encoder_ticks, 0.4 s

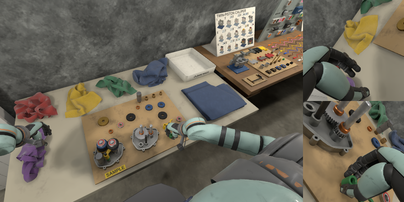R joints -8 53 -27 116 34 -54 49, 333 -303 34, 0 -1 -100, 98 18 0, 11, tips 13 26 104, 20 49 105, 5 50 105. L joints 66 58 -83 103 57 -55 78, 508 177 160, 0 0 -100, -96 28 0, 30, tips 13 -18 105, 20 -60 106, 6 -60 105. Torso joints 359. Base. Camera 76 -40 688, 57 -33 -75, -49 -87 1
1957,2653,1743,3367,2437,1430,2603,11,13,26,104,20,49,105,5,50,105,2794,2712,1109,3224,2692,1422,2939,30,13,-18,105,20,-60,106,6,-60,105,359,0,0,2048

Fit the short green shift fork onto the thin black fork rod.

2030,2751,1699,3429,2573,1444,2501,0,13,36,101,19,46,104,5,46,104,2794,2712,1109,3224,2692,1422,2939,30,13,-18,105,20,-60,106,6,-61,105,359,0,0,2048
